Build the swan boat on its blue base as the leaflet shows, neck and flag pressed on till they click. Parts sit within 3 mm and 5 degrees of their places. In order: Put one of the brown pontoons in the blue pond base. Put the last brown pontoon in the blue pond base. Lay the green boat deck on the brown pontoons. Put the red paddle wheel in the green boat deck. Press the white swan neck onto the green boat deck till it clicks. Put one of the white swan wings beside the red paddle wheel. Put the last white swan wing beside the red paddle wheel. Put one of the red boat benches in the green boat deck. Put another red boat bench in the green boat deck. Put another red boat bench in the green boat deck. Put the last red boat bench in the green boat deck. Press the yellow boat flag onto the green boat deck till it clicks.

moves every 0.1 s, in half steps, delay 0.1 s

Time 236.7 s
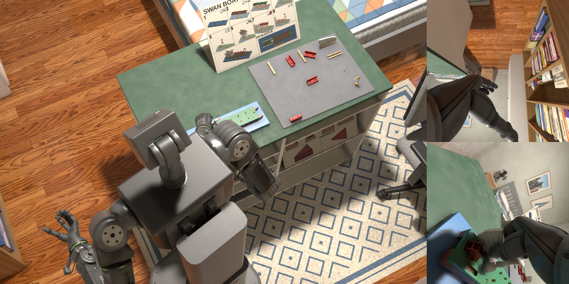C563 R482943497535589530464483592001t513532605i520545606m506546605r492536547l482535543e532896412 L353906386415472545487428432081t513510603i518411604m503410605r489410602l476412586e428875296

R489518509483498473500
R489518505493498475500
R492518501501496478500
R494516498503496485500
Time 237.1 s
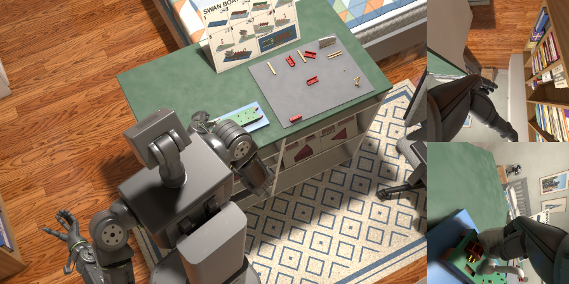C563 R480944498548585523462496592001t513532605i520545606m506546605r492536547l482535543e527899419 L352906386415472546487428432081t513510603i518411604m503410605r489410602l476412586e428875296

R497516500500496497500
R499514502498498503500
hold
hold
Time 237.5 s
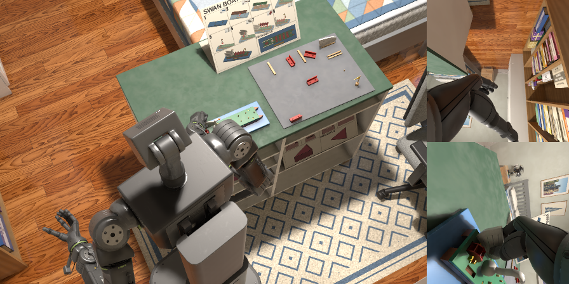C563 R480945498550584524460497592001t513532605i520545606m506546605r492536547l482535543e525899419 L353906386415472546487428432081t513510603i518411604m503410605r489410602l476412586e428875296

hold
Rt500510497i499494498m499496498
R500510500t500503499i500498499m500498499
Rt500499500i500501500m500501500
R498506499t500499500
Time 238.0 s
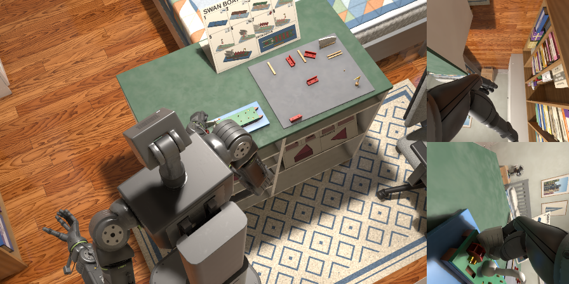C563 R480945498549584524460498592003t513530605i521545606m506546605r492536547l482535543e525899419 L353906386415472546487428432081t513510603i518411604m503410605r489410602l476412586e428875296

R491494496t500499500i500502500m500502500
R483476496500500503500t500498500i500503500m500503500
R486456512501496508500t500495500i499507500m500506500r500499501l500500501e494502498
R499444536501494516500t500494499i499509499m500507500r500499504l501498502e503498507
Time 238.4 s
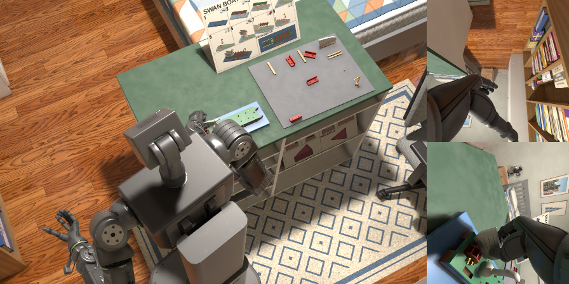C563 R478942498548584524460497592008t513528605i521548606m506549605r492536547l482535543e525899419 L353906386415472546487428432081t513510603i518411604m503410605r489410602l476412586e428875296

R520448566502492521500t500496499i499506499m500504500r500499503l500499504
R537458586501490526500m500502500r500499505l500499503
R548470598505490528500r500499504
R551478598503490530500r500499504l500500503
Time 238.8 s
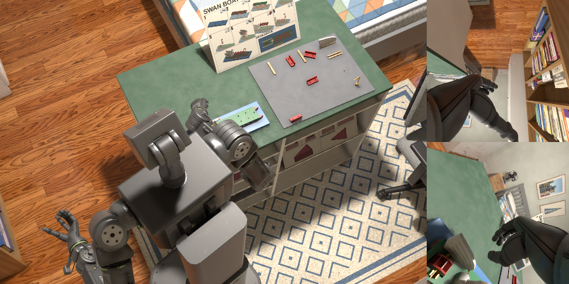C563 R480932508537589526457492590018t513524604i519555605m506555605r492534552l482533546e527898422 L352906386415472545487428432081t513510603i518411604m503410605r489410602l476412586e428875296

R544486583504492525500i500499500r500500502
R532492562503496520500
R519500536502498511500r500500501
Rl501500501
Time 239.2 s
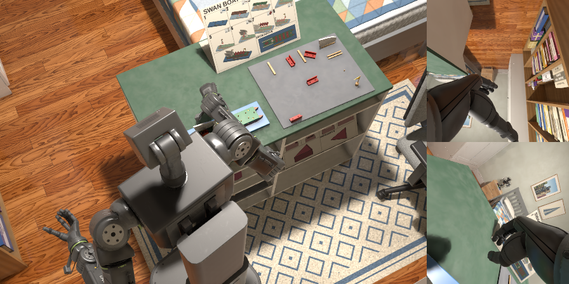C563 R487928521524593529455484588018t513524604i519555605m506555605r492534555l482533549e535894431 L353906387415472546487428432081t513510603i518411604m503410605r489410602l476412586e428875296

hold
hold
hold
R500510500
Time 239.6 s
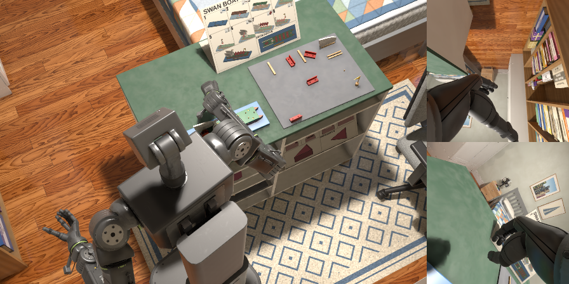C563 R487928523523593529455484588018t513524604i519554605m506555605r492534556l482533550e536894432 L353906386415472546487428432081t513510603i518411604m503410605r489410602l476412586e428875296

hold
B499497500
B498491500
B497482500
B495474499
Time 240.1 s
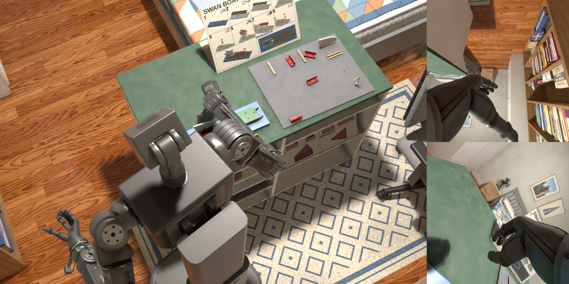C563 R488928523523593529455484588018t513524604i519554605m506555605r492534556l482533550e537894433 L353906387415472545487428432081t513510603i518411604m503410605r489410602l476412586e429875296

B493467499
B491460499
B490453499
L502502497 B489447499
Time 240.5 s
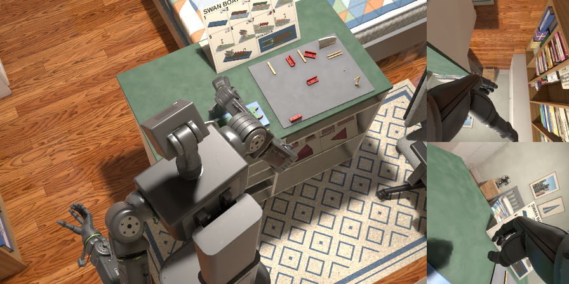C563 R500929529523593529455484588018t513524604i519554605m506555605r492534556l482533550e549894438 L366907393416472546487428432081t513510603i518411604m503410605r489410602l476412586e440875302

B488442499
B487438499
B486434499
B486432499
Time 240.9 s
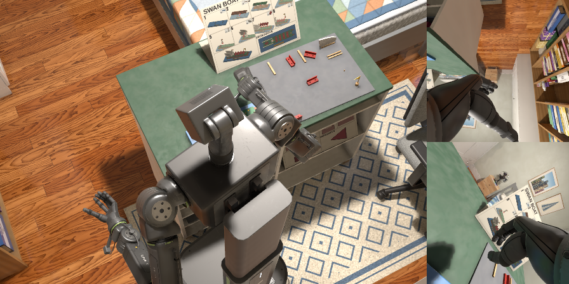C563 R522929540523593529455484588018t513524604i519554605m506555605r492534556l482533550e570894448 L387907404416472546487428432081t513510603i518411604m503410605r489410602l476412586e461875313

B486431499
B486431498
B485431498
B486433499
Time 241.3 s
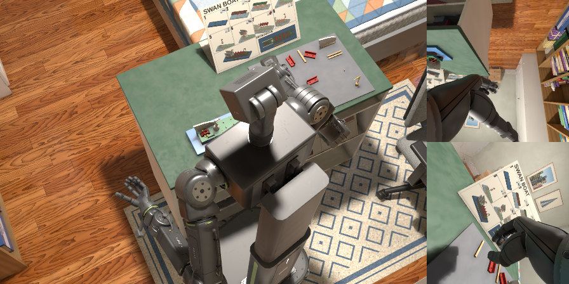C563 R549928552523593529456484588018t513524604i519554605m506555605r492534556l482533550e597894461 L413906417416472546486428432081t513510603i518411604m503410605r489410602l476412586e488875326

B487436499
B487440499
B488444499
B489450499
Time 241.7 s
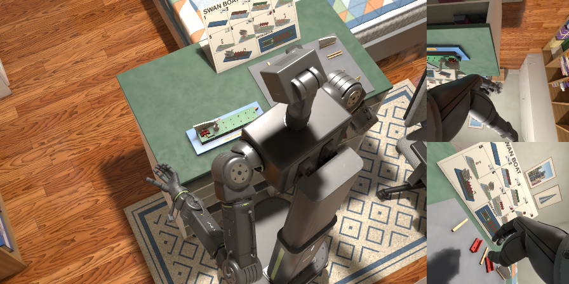C563 R575928564523593529456484588018t513524604i519554605m506555605r492534556l482533550e622894473 L438906430416472547486428432081t513510603i518411604m503410605r489410602l476412586e512875338

B491456499
B492463499
B494470500
B495478500
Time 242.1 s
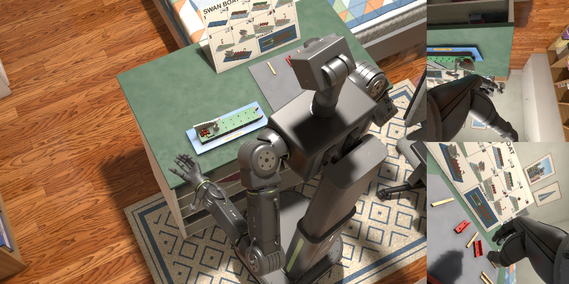C563 R592929573523593529456484588018t513524604i519554605m506555605r492534556l482533550e639894481 L456907439416472547486428432081t513510603i518411604m503410605r489410602l476412586e528874346

B497486500
hold
hold
hold
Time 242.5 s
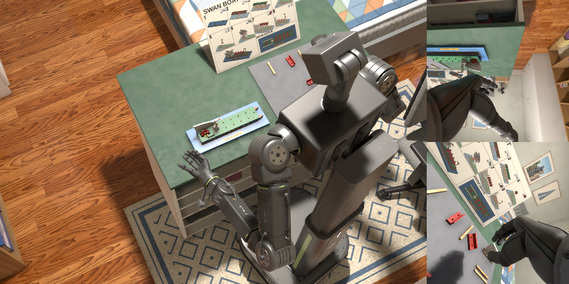C563 R599929575523593529456484588018t513524604i519554605m506555605r492534556l482533550e645894484 L462907441416472547486428432081t513510603i518411604m503410605r489410602l476412586e534874349

R506506519498500496500 B500500500
R520512545495502494500
R535530580491502489500
R543538603490504483500
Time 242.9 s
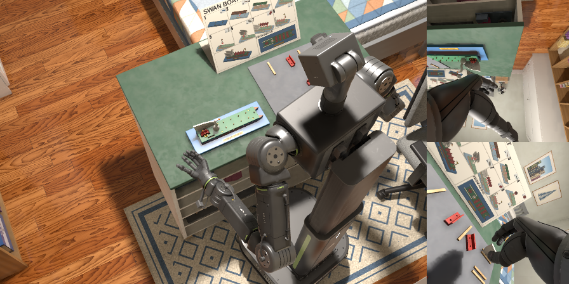C563 R599929577525593528456485589018t513524604i519554605m506555605r492534556l482533550e645893486 L461906441416472547486428432081t513510603i518411604m503410605r489410602l476412586e535875349

R546546617488504479500
R547552615488504479500
R541552592491504484500
R531548560494504491500
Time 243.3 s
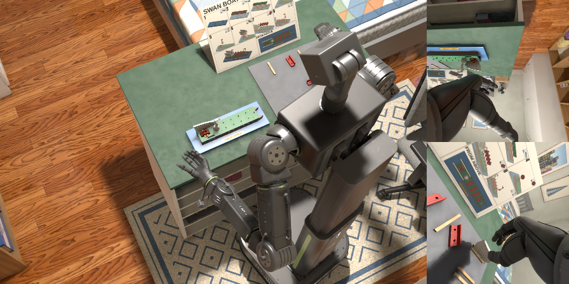C563 R606934595534592521457496590018t513524604i519554605m506555605r492534556l482533550e641890502 L461906441416472547486428432081t513510603i518411604m503410605r489410602l476412586e535875349

R518536530
hold
hold
R500504500
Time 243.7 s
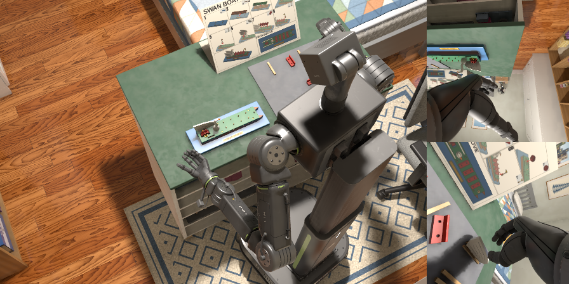C563 R610940603538591517459501591018t513524604i519554605m506555605r492534556l482533550e636888509 L462907441416472547486428432081t513510603i518411604m503410605r489410602l476412586e535875349

hold
hold
R506522502t500497500i500503500m500503500
R512538504500502500500
R522560508t500498500
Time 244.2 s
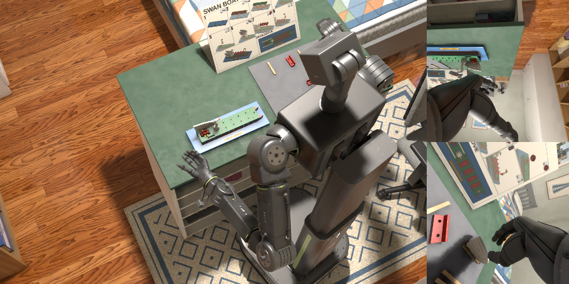C563 R611940603538591518458500591019t513523604i519555605m506555605r492534556l482533550e637888509 L461906441416472547486428432081t513510603i518411604m503410605r489410602l476412586e535875349

R525572510501504498500
R525570510501502498500
R520556506
R513536502
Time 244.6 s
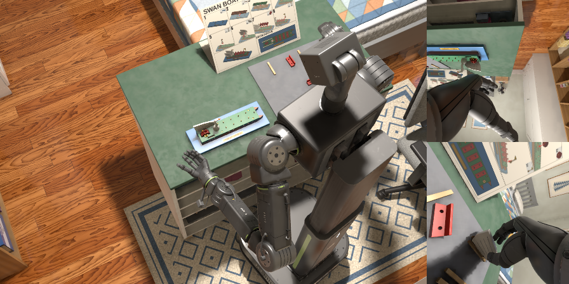C563 R614949605539590517460500592024t512521604i519557605m506558605r492534556l482533550e633888510 L461906441416472547486428432081t513510603i518411604m503410605r489410602l476412586e535875349

hold
R501512498
hold
hold
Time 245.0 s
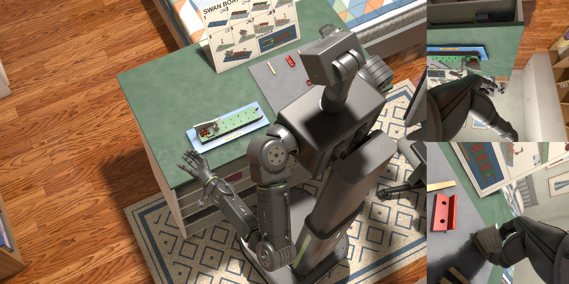C563 R616952605539590517460500592024t512521604i519557605m506558605r492534556l482533550e633888511 L461906441416472547486428432081t513510603i518411604m503410605r489410602l476412586e535875349

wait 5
Rt500505500i500495500m500495500
hold
Rt500505500i500495500m500495500
Rt500504500i500494500m500495500
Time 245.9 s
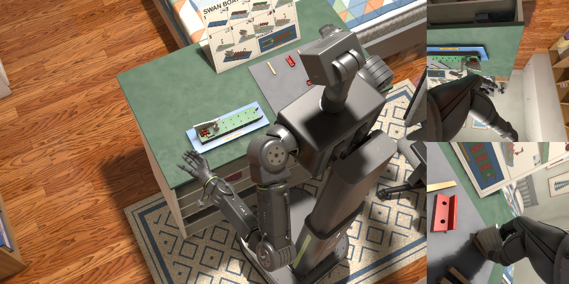C563 R616952605539590517460500592015t513525604i519553605m506553605r492534556l482533550e632888511 L461906441416472547486428432081t513510603i518411604m503410605r489410602l476412586e535875349

Rt500504500i500495500m500495500
Rt500504500i500494500m500495500
Rt500504500i500494500m500495500
Rt500504500i500494500m500495500
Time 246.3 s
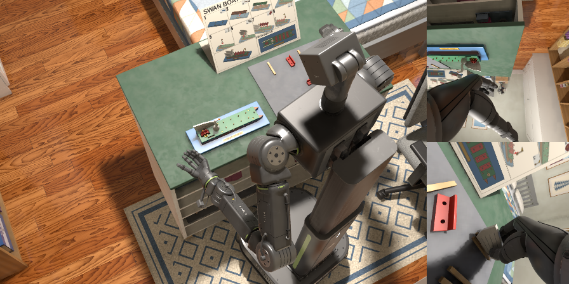C563 R616952605539590517460500592005t513530604i520547606m506548605r492534556l482533550e632888511 L461906441416472547486428432081t513510603i518411604m503410605r489410602l476412586e535875349

Rt500501500i500498499
Rt501506498i499496498m499498498r500500499
Rt501511496i499495497m499497497r500500498l500500498
R501510498t501514495i499494497m499496497r500500497
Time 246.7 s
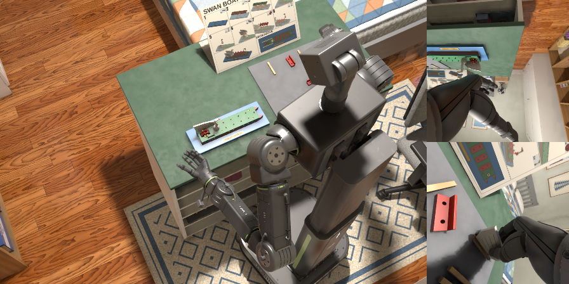C563 R616952605539590517460500592003t513530605i520545606m505545605r492534555l482533550e632888511 L461906441416472547486428432081t513510603i518411604m503410605r489410602l476412586e535875349

R499498497l500500498
R496476492502498501500t501512496i498493498m500495498r500500498l500500498
R483458476508492506500r500500498
R463450452515482513500r500500498l500500498
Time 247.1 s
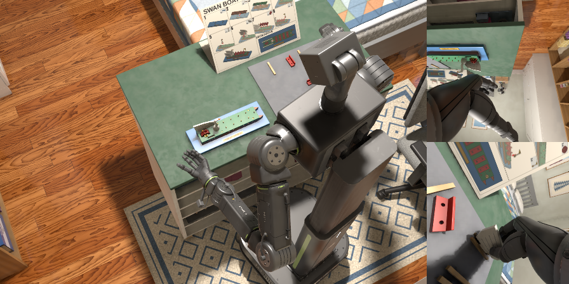C563 R615949605539590518459499591002t513531604i520545606m505546605r492534552l482533547e633888510 L461906441416472547486428432081t513510603i518411604m503410605r489410602l476412586e535875349

R446454431524474519500
R433460417526468523500r500500498l500501498
R430466415529466525500
R429478412528466527500r500500498l500501498
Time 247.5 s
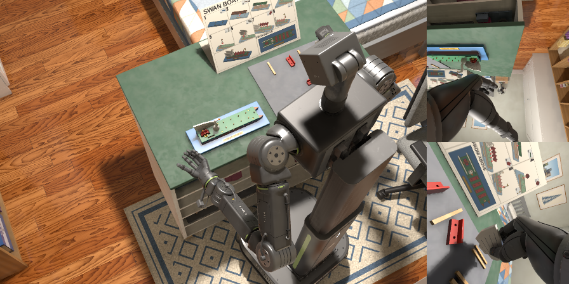C563 R606941595526590534448484584001t512531604i520545606m506546605r492533550l482534545e642890499 L461906441416472547486428432081t513510603i518411604m503410605r489410602l476412586e535875349

R426480410528466527500
R423480408525466527500
R417482402521466526500r500501499
R412484398516468526500
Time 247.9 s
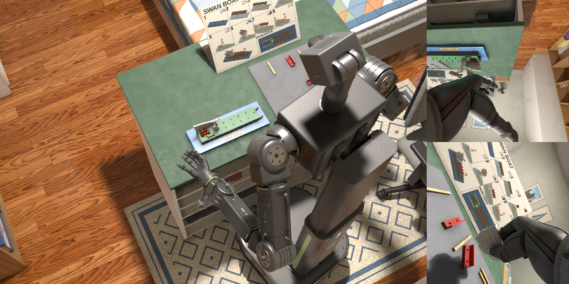C563 R594935581506587550437464569001t512531604i520545606m506546605r492533548l482535543e648892485 L461906441416472547486428432081t513510603i518411604m503410605r489410602l476412586e535875349

R407486395511470522500
R405488395505472518500
R405490395501472516500
R405492395498472513500t502512496r499501499
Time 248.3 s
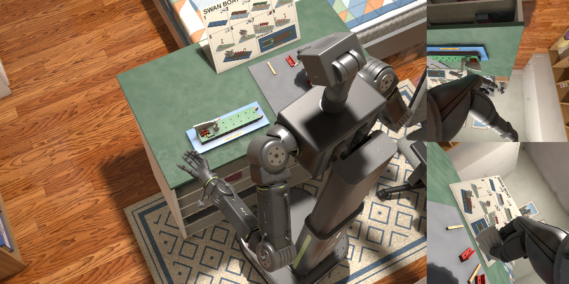C563 R578931564487583554431453556001t512531604i520545606m506546605r492534548l482535543e649893475 L461906441416472547486428432081t513510603i518411604m503410605r489410602l476412586e535875349

R414494406498476513500
R430498425498480511500
R454502451
R477506474
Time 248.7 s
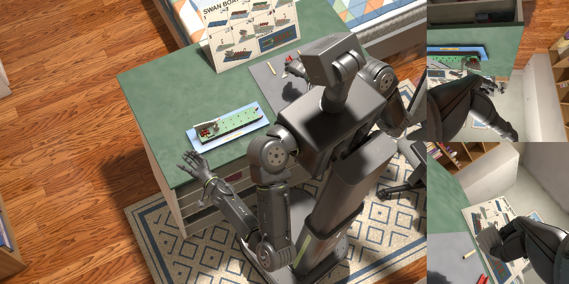C563 R565928550476582551428449547001t512531604i520545606m506546605r491535547l482535543e648893469 L461906441416472547486428432081t513510603i518411604m503410605r489410602l476412586e535875349

R491508489499496502500
R498510496499498502500
hold
hold
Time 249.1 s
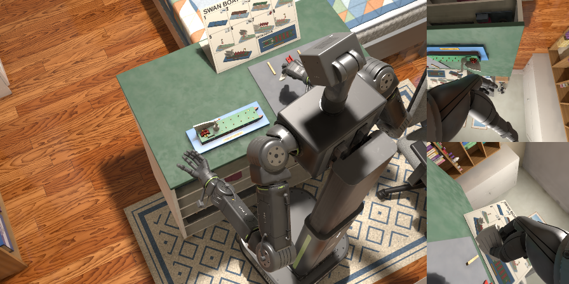C563 R563928547474582550428449546001t512531604i520545606m506546605r491535547l482535543e648893468 L461906441416472547486428432081t513510603i518411604m503410605r489410602l476412586e535875349

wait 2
B500502498
B499509490
B499520479
B499531467
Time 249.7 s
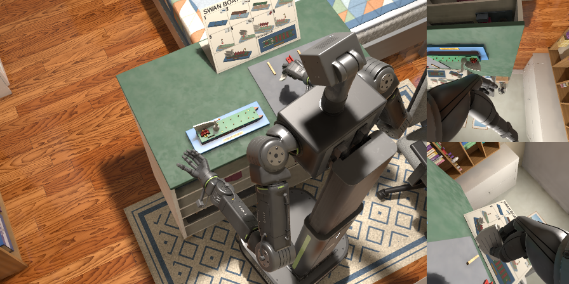C563 R563928547474582550428449547001t512531604i520545606m506546605r491535547l482535543e648893467 L461906442417472548485428432081t513510603i518411604m503410605r489410602l476412586e534875349

B499541457
B499549448
B499556441
B499561435
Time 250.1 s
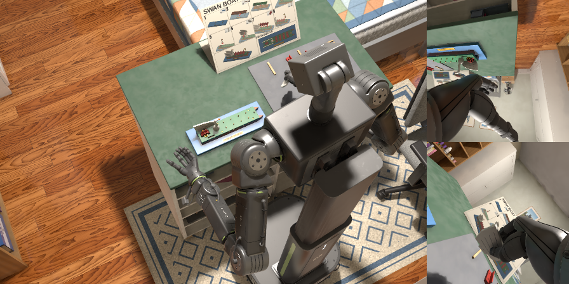C563 R565929538480582553434449555001t512531604i520545606m506546605r491535547l482535543e639894449 L451907446423472557478428434081t513510603i518411604m503410605r489410602l476412586e511874345

B499564432
B500565431
B500564432
B499561435
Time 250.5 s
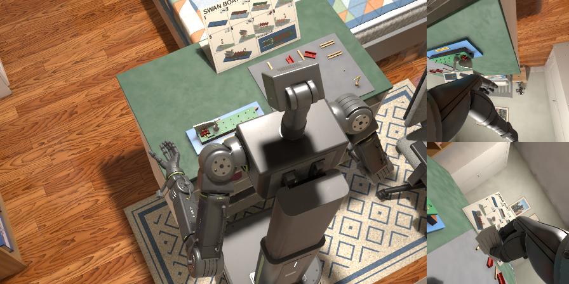C563 R566928524490582556446448566001t512531604i520545606m506546605r491535547l482535543e622893423 L436906455435472571466428440081t513510603i518411604m503410605r489410602l476412586e478875345

B499556440
B499550447
B499542455
B499533465
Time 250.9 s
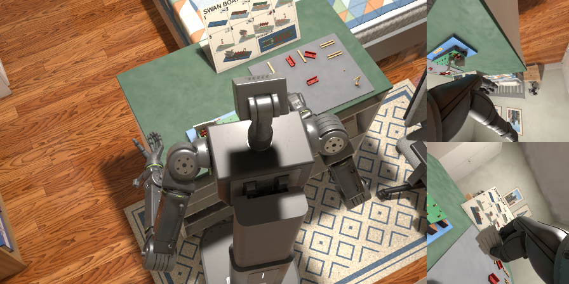C563 R563929511500582557458449575001t512531604i520545606m506546605r491535547l482535543e601893402 L424907466448472581455428447081t513510603i518411604m503410605r489410602l476412586e445875351

B499522476
B499511488
hold
hold
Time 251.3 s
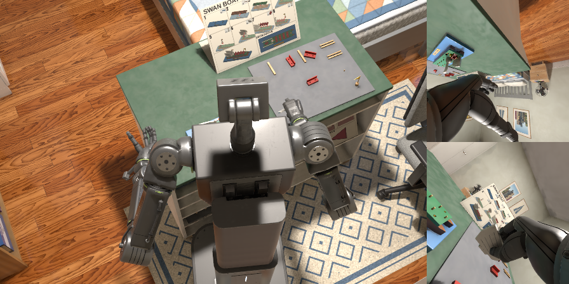C563 R562929506505582557464449578001t512531604i520545606m506546605r491535547l482535543e592893394 L419907471455472585451428450081t513510603i518411604m503410605r489410602l476412586e432875355

Rt503512496i498492497r500501500
hold
hold
hold
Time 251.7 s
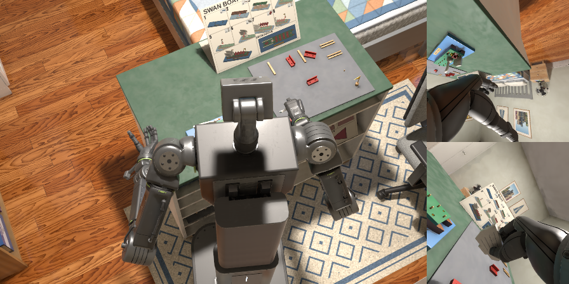C563 R563928506504582556464449578001t513531604i520545606m506546605r491536547l482535543e592893394 L420906471455472585452428450081t513510603i518411604m503410605r489410602l476412586e433875354

hold
hold
R502502500 L500504498
Re518494505 L500504498
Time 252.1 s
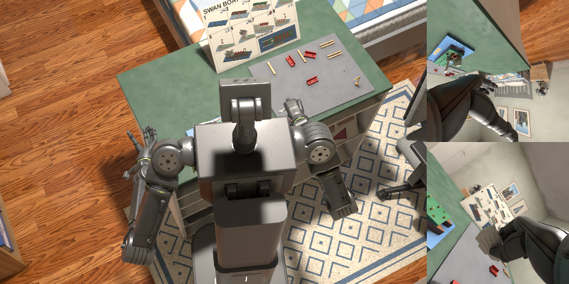C563 R562928506504582557464449578001t513531604i520545606m506546605r491536547l482535543e592893394 L420906471454472585452428450081t513510603i518411604m503410605r489410602l476412586e433875354

R500504500e540486513
Re557480524
Re569474533
Re575468539
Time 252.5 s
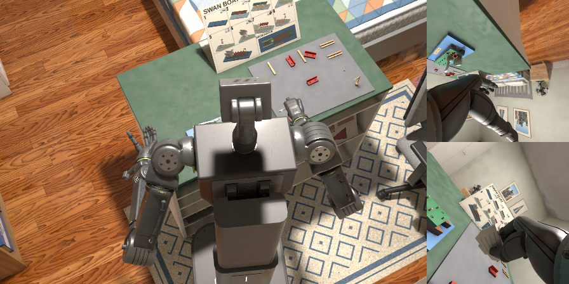C563 R562927506505582557464449578001t513531604i520545606m506546605r491536547l482535543e597892396 L420905471455472585452428450081t513510603i518411604m503410605r489410602l476412586e434874354

Re578462549
R500510500e582456559
Re582448569
Re581442581
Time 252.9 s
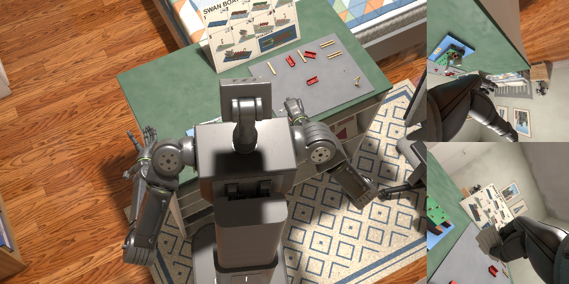C563 R562927506505582557464449578001t513531604i520545606m506546605r491536547l482535543e609886403 L420905471455472585452428450081t513510603i518411604m503410605r489410602l476412586e434874354

Re575436591
Re565436592
hold
Re523472539
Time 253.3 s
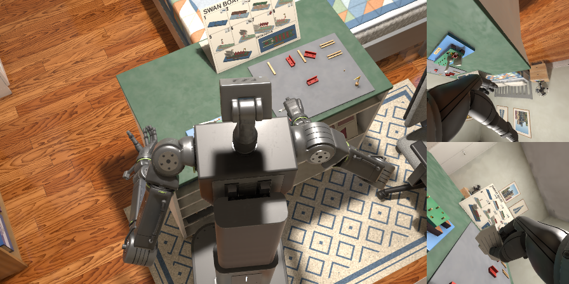C563 R562927506505582557464448578001t513531604i520545606m506546605r491536547l482535543e621877417 L420905471455472585452428450081t513510603i518411604m503410605r489410602l476412586e434875354

hold
hold
hold
hold
